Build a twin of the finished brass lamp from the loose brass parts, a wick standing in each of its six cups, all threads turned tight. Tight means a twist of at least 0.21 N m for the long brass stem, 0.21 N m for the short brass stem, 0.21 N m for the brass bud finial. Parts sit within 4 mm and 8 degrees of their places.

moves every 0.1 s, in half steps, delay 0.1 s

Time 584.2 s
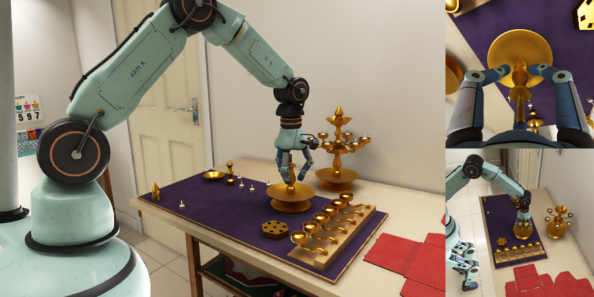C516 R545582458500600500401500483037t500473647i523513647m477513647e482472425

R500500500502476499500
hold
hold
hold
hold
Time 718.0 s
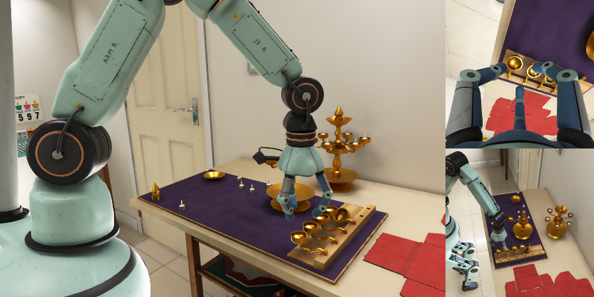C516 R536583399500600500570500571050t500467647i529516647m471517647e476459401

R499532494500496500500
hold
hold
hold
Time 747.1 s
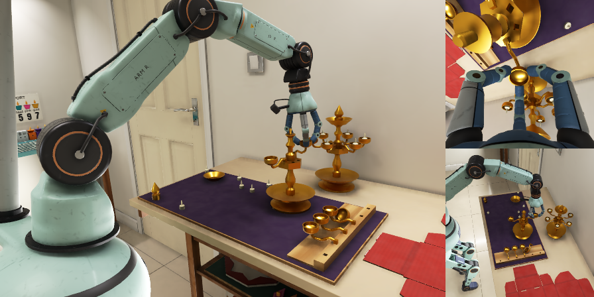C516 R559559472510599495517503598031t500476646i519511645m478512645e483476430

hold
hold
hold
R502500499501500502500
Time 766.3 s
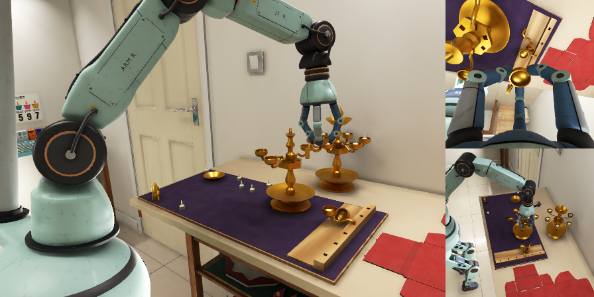C516 R561547441506599487545486412032t500477646i521511646m478512646e479466418

R511450539500582485500
R511456537500578485500
R508480536500568487500
R509512533499554489500
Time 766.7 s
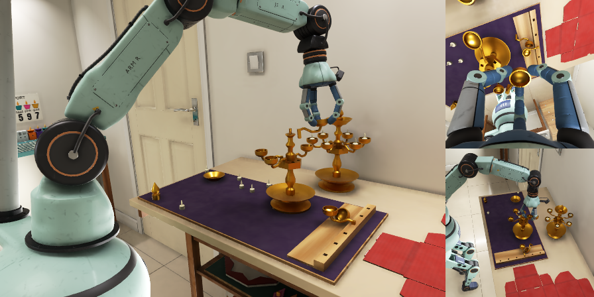C516 R563537449507598483485484402032t500477646i521511646m478512646e481470422

R505554520499532494500
R501584506
R497578499
R500552500
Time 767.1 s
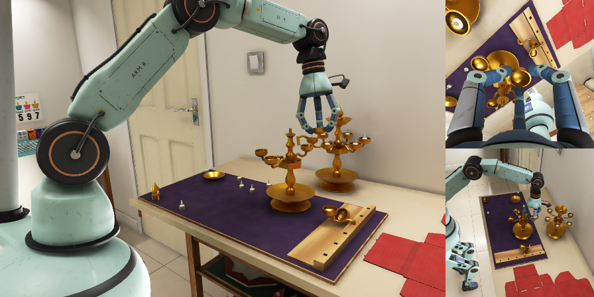C516 R564550452507598481466484407032t500477646i521511646m478512646e484474425

R500526500
hold
hold
hold
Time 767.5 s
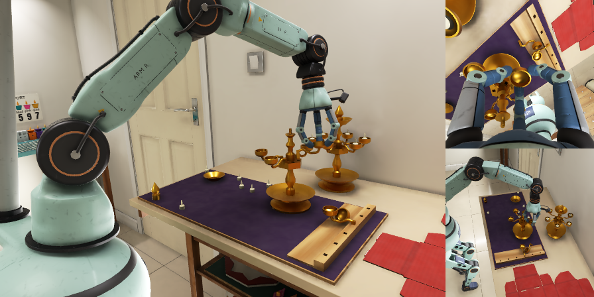C516 R564555452508598481466485407032t500477646i521511646m478512646e484474425

R500500500
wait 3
R501502502501500502500
R503504503503502501500
R505508502503502501500
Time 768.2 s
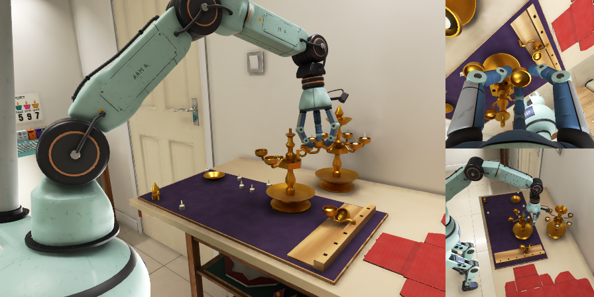C516 R564556452507598482466485407032t500477646i521511646m478512646e485475425

R503508503
R501508502501500502500i484495493m517492492
R500506504
R501504506
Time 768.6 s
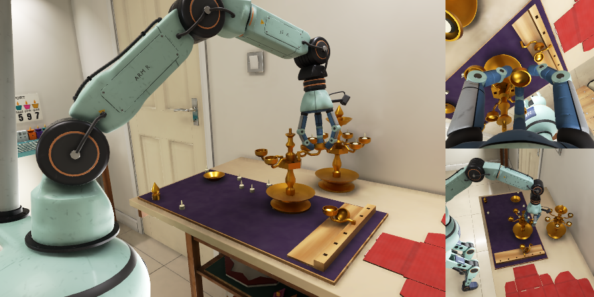C516 R564557453506598483466486407032t500477646i521512646m478512646e486476425

R501504502504500500500
R498506496511500499500
R498506492513500500500
R498504492516500501500
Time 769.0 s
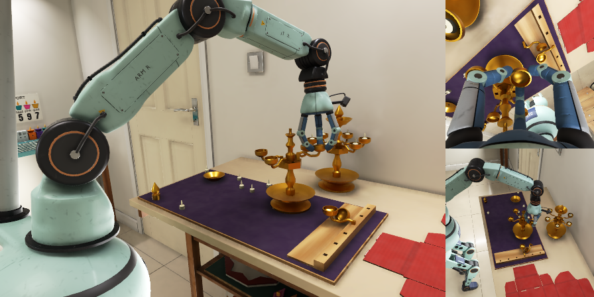C516 R564559453506599488466490407032t500478646i521512646m478513646e486475424

R499502494513502500500
R500502496507502501500
hold
hold
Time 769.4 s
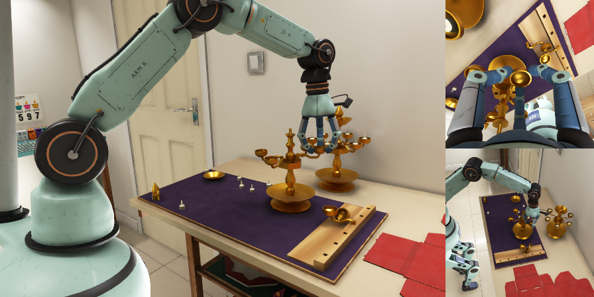C516 R564560452505600495465497406032t500478646i521512646m478513646e485473421

hold
R499500498502500499500
R501504497504498500500
R501506497505498502500
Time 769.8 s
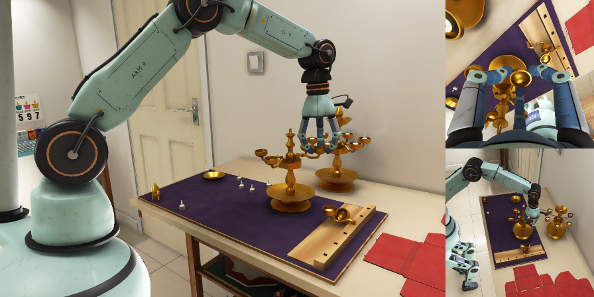C516 R564560452505600496465498406032t500478646i521512646m478513646e485473421

R501508497503500503500
R501508497
R502508499501500502500
R500508500
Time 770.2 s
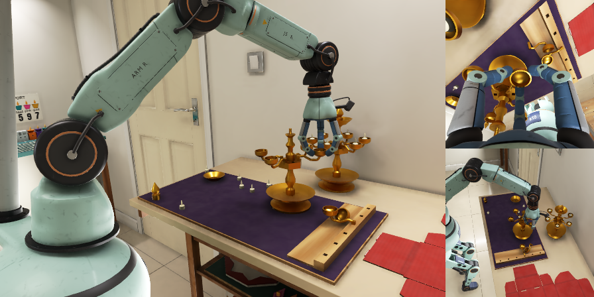C516 R564562452504600498466500406032t500478646i521512646m478513646e486474421

hold
hold
hold
R500500500500502500500t500505498i492496497m509496496
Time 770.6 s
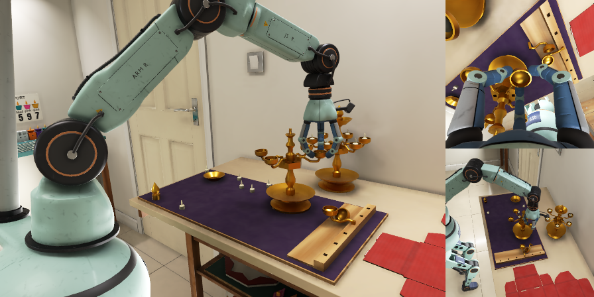C516 R565562452503600499466500406032t500478646i521513646m478513646e486474421

Rt500499500i499500500m501500500
Rt500498500i502501500m498501500
Rt500496500i503502500m496502500
R500498500t500492500i506504500m494503500
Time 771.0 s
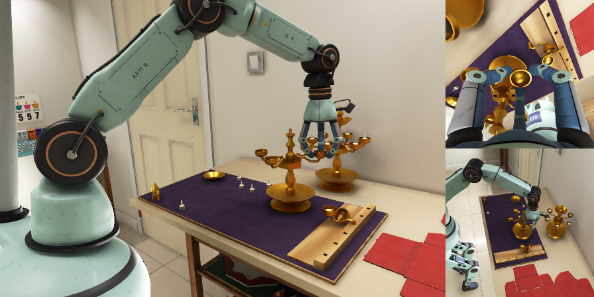C516 R565562452503600499465500406037t500476646i523513647m476514646e487474421

R500492500t500492500i506504499
R500472500i504502500m498501500
R499448503
R492422512500498500500
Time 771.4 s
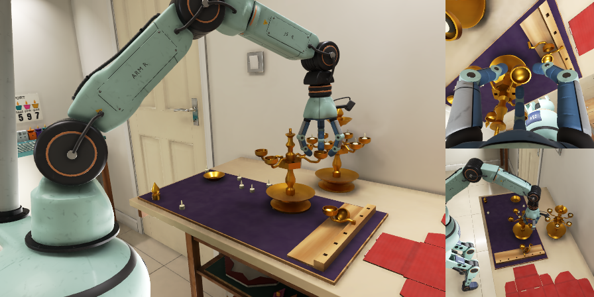C516 R565558452503600499465500406050t500467646i529517646m472516646e485472420

R482404528
R466412551501498502500i499500500
R453442570
R448498579501498502500
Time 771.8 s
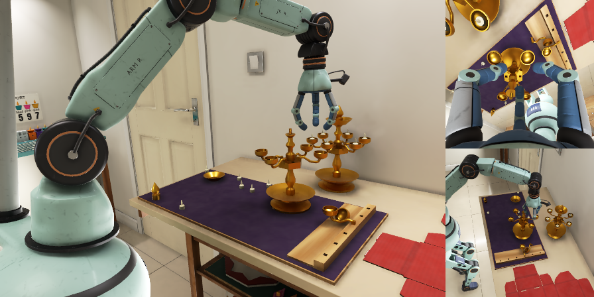C516 R559540460503600499466500406050t500467646i529517646m472516646e479469422

R448552579501498502500
R449576576501498502500
R450582574501498502500
R453588566501498502500
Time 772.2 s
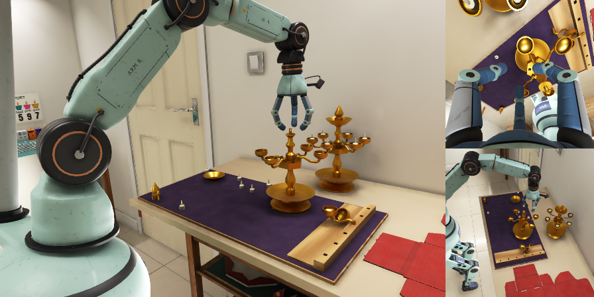C516 R548551477502600499468500405050t500467646i528517646m472516646e477471430

R461594558501498502500
R464602552503498501500
R467604548503498501500
R469600543
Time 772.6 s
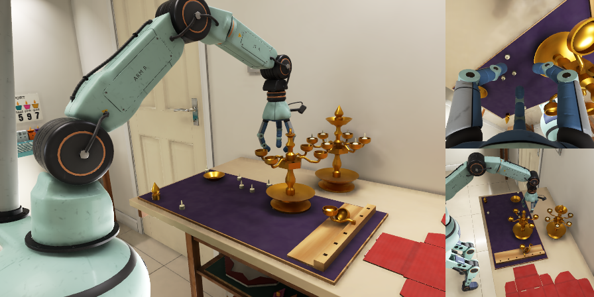C516 R539572490501600500469500405050t500467646i528517646m472516646e478479439

R476592533501498502500
R485572520
R495552509
R499526503502500499500
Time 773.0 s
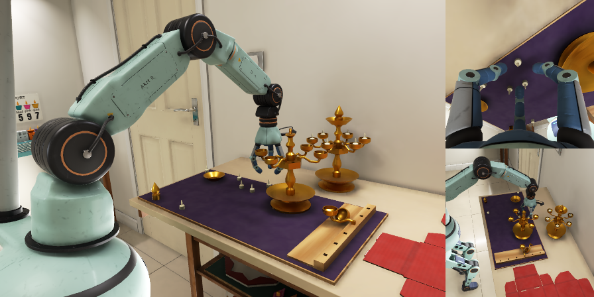C516 R535590496500600499470499405050t500467646i528517646m472516646e481487444

hold
hold
hold
hold
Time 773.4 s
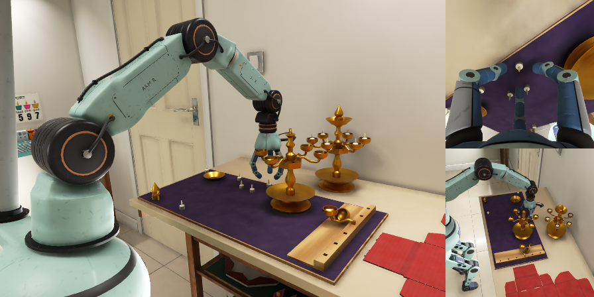C516 R535592497500600500470500405050t500467646i528517646m472516646e481487445

R500500500
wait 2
R500514500t500504500i496497500m503498500
R499526503
R499528503i496497500m503498500
R500522500t500504500i496498500m503498500
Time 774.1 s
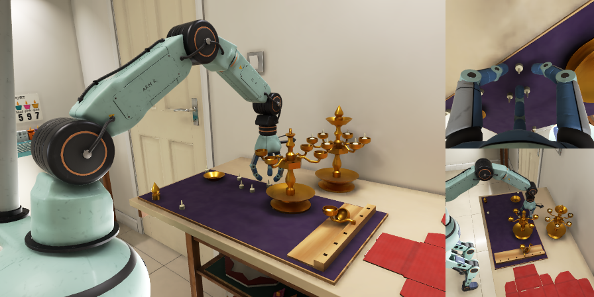C516 R535596497500600500470500405043t500471646i525515646m474515646e482489446

R500514500i496498500m503498500
Rt500504500i496498500m503498500
R500500500t500504500i496498500m503498500
Ri496498500m503498500
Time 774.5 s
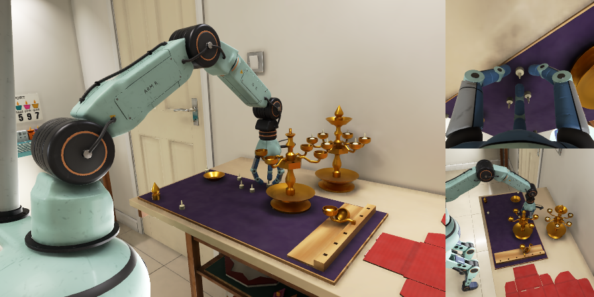C516 R535598497500600500470500405034t500475646i521512646m477513646e482490446

Rt500504500i496497500m503498500
Ri496497500m503498500
Rt500504501i496497500m504498501
Rt500504501i496498500
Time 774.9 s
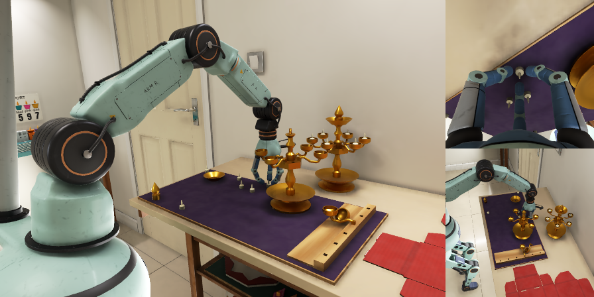C516 R535598497500600500470500404025t500479646i516509647m481511646e482490446

Rt500504500i496498500m504498500
Rt500505500i496498500m505497500
Rt500505500i495498500m505497500
Rt500505500i495497500m505498500
